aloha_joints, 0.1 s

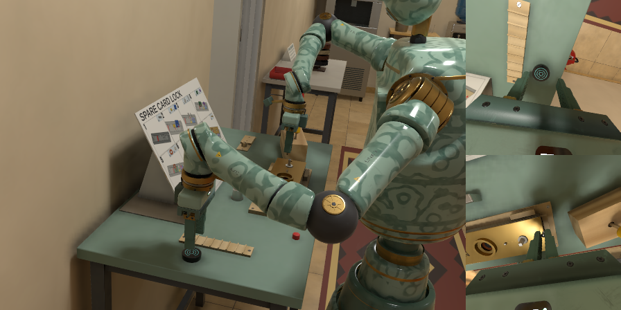R joints 115 38 -126 129 105 -73 108, 363 -165 81, 1 0 -100, 0 -100 0, 8. L joints 42 52 -27 96 108 -131 -109, 475 395 60, 1 0 -100, -1 100 0, 55. Torso joints 324. Base. Camera 208 1251 613, 21 -90 -37, -96 -26 8
[0.726, 0.906, -0.477, 1.679, 1.880, -2.295, -1.908, 0.50, 2.015, 0.671, -2.202, 2.253, 1.833, -1.274, 1.880, 0.07, 0.324, 0.000, 0.000, 0.000]

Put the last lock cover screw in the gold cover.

[0.726, 0.906, -0.476, 1.680, 1.880, -2.295, -1.908, 0.50, 1.995, 0.642, -2.200, 2.286, 1.798, -1.259, 1.938, 0.05, 0.324, 0.000, 0.000, 0.000]
